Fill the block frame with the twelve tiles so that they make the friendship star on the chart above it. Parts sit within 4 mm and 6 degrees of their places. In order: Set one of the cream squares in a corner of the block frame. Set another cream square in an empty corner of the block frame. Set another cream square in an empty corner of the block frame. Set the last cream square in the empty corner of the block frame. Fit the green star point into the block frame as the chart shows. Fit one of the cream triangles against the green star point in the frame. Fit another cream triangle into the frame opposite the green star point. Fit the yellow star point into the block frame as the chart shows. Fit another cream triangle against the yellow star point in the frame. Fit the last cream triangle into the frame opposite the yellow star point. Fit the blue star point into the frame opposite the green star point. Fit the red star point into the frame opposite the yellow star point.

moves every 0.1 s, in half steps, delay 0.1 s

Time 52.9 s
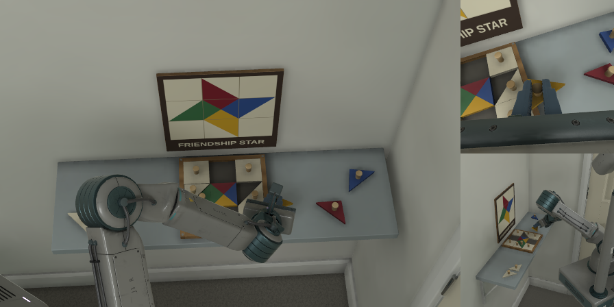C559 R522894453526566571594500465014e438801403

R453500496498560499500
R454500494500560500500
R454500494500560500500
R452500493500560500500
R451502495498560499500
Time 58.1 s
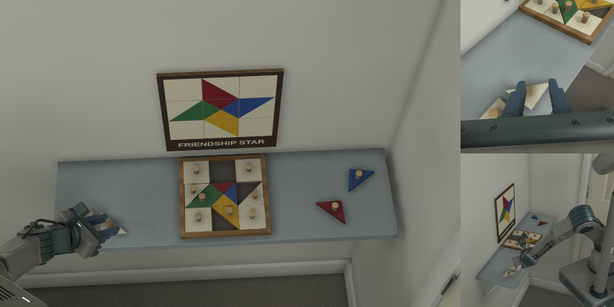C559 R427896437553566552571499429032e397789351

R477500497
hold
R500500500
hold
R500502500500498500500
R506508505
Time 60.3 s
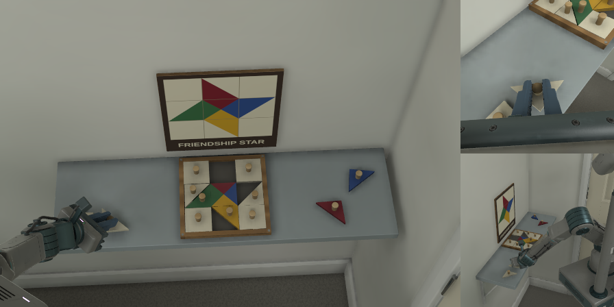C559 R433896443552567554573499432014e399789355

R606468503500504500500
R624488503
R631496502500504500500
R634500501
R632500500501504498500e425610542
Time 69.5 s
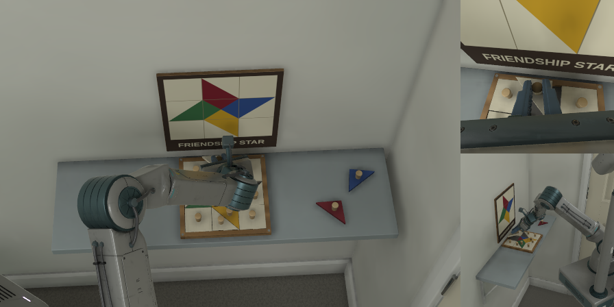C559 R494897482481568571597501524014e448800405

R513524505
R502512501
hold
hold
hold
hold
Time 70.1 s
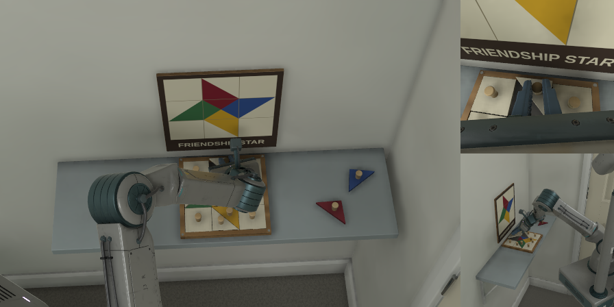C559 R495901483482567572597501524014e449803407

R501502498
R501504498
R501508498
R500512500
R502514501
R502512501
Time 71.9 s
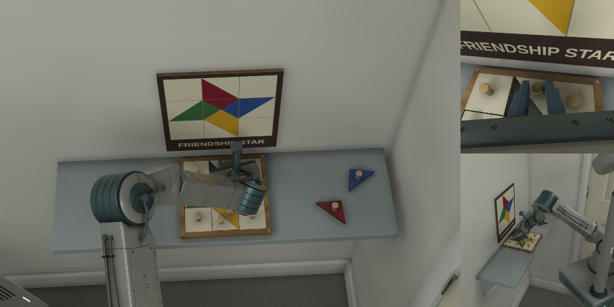C559 R496904483482567572597501523021e450804408

R501472498
R505478498500502500511
R524488497500510500500
R548496493502520501500
R582498488503532499500e512506506
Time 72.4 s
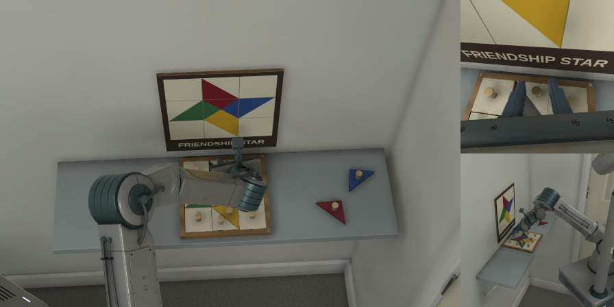C559 R499899483485567573598501519032e451801407

R607498483503544499500e515512510
R625498479503552499500e521512511
R633498478504554500500e526514511
R635498477504554500500e529518513
R633500476503554499500
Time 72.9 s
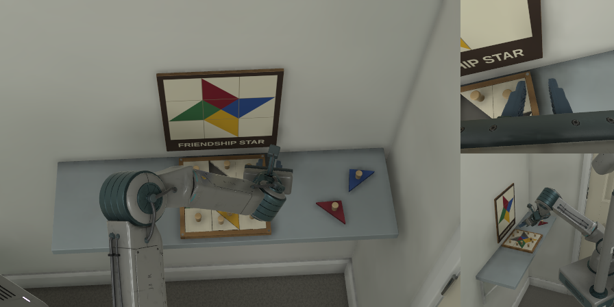C559 R529899478517565574597501477032e457805410

R634498479504556497500
R633496478504556497500
R624498478501552498500
R608496481501544498500
R579498486501532498500
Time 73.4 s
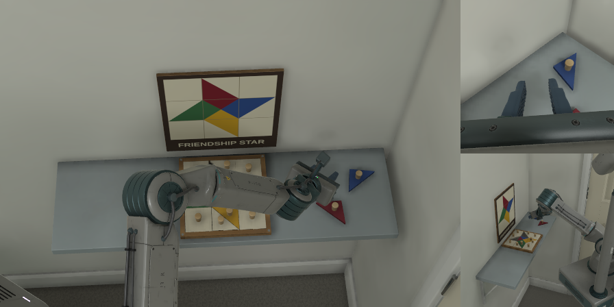C559 R562898473550563559576501435032e468810413

R549500491501520498500
R522498496501510498500
R507498499
hold
hold
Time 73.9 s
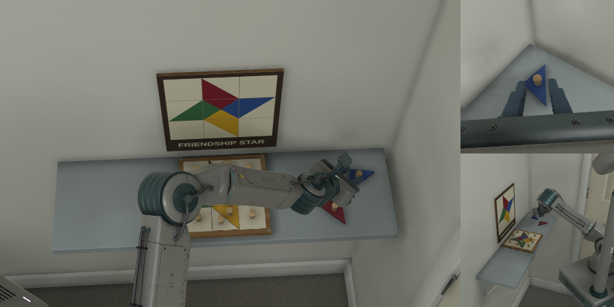C559 R572898471558562553567500426032e470811413

R506510505
R513518514
R521528520
R524528519
R519526516
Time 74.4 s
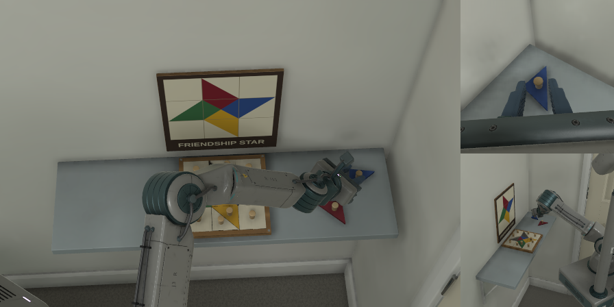C559 R575902474558562552567500426032e474816415

R513518514
R507510508
R504504502500500500475
R502500501
hold
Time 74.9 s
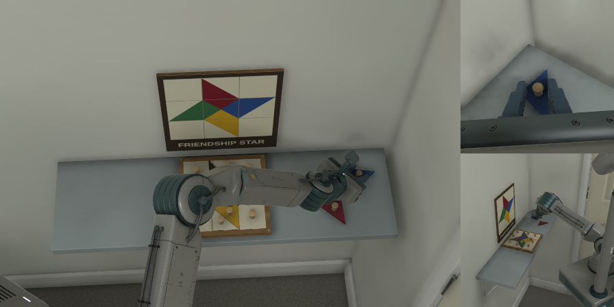C559 R577906477558562552567500426015e477819416

hold
R500498500
R500486500
R498472499
R493448496
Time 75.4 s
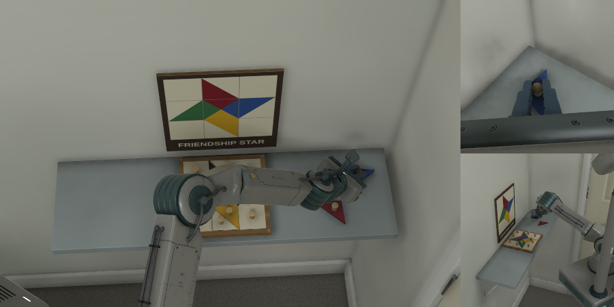C559 R577903477558562553567500426014e477817415

R484434496
R458438494500498500500
R428456492500496500500
R399478491500494500500
R383492488498492499500
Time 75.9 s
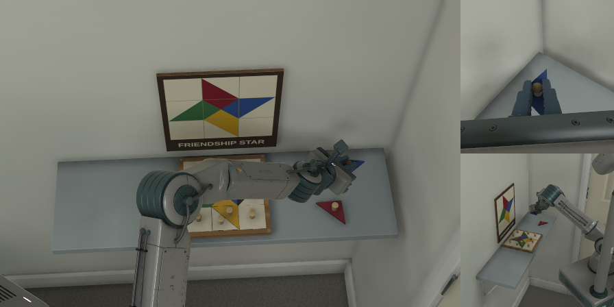C559 R563890475557562554569500428014e466804409

R376500484498492499500
R370500486500492500500
R370500486500492500500
R373500485500492500500
R378500485500492500500
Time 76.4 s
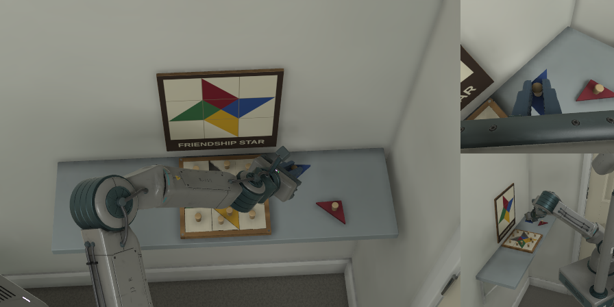C559 R530890470553562558574499433014e436801403

R384502486500492500500
R404512489500494500500
R432524492500496500500
R464540495
R485546499
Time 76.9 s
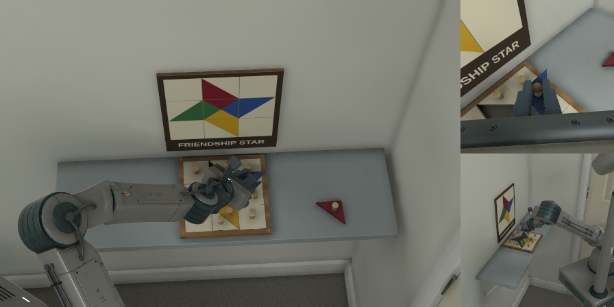C559 R509894467550562561577499437014e418805396

R497540501
R500526500
R501512498
R500504500
hold
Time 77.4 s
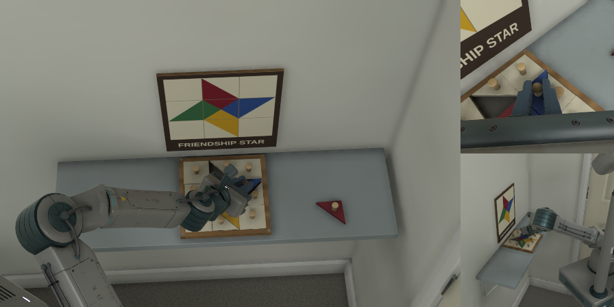C559 R508900467550562561577499437014e416811399

hold
R500502500
R501504498
R501508498
R503512499
R500514500
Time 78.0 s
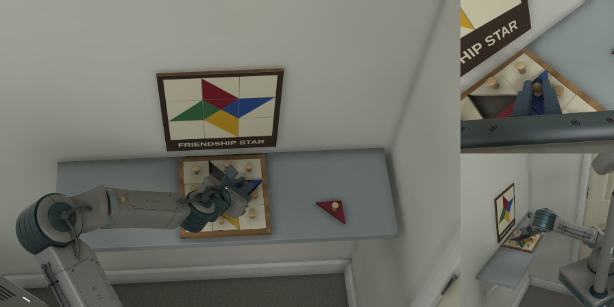C559 R509902467550562561577499437014e416813400

R500512500
R500508500
hold
hold
R500500500500500500510
R500500500500500500507
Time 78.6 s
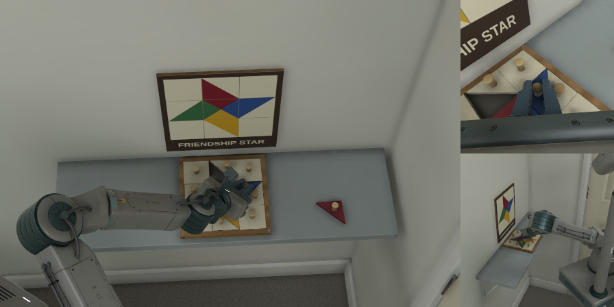C559 R509904467550562561577499437014e416815401

hold
R500500500
R500498500
R500488500
R500478500
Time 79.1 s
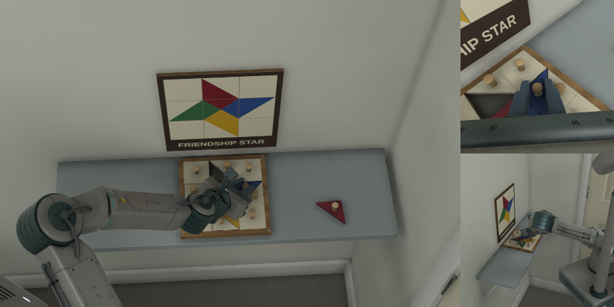C559 R509903467550562561577499437021e416814400

R501474498
R504478497500500500511
R515486497499508502500
R531494491499516502500
R556498483500528500500
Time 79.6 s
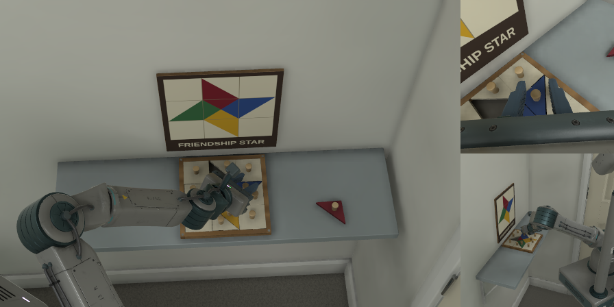C559 R512898466553562558574500433032e419809399

R575498476500540500500
R593498471499550502500
R601498469499556502500
R607498467499556502500
R602498467499556502500
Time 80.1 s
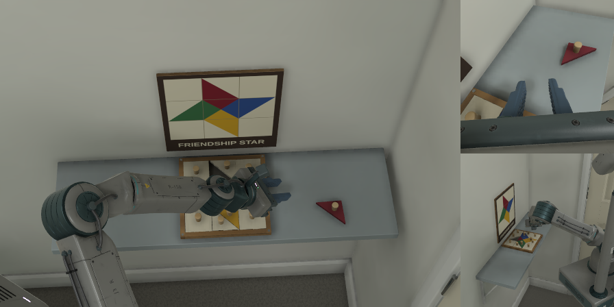C559 R535898459572563530538499408032e432808406

R594496469499552502500
R581496474499544502500
R557498480500532500500
R538500488500520500500
R516500495
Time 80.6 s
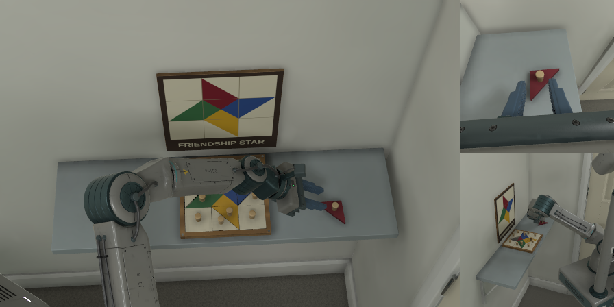C559 R553898453577564503504499400032e447810411

R505498498500502500500
hold
hold
R509508500
R520518501
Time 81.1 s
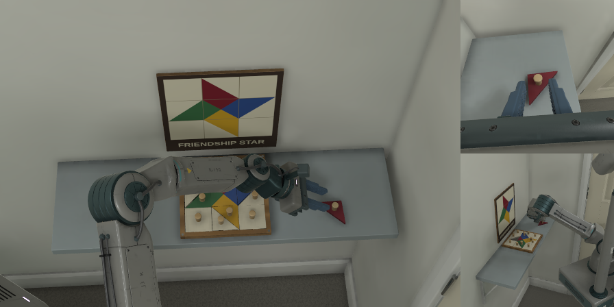C559 R554898453577564502503499400032e448811412

R529528501
R529530501
R525526499
R518520500
R511512501
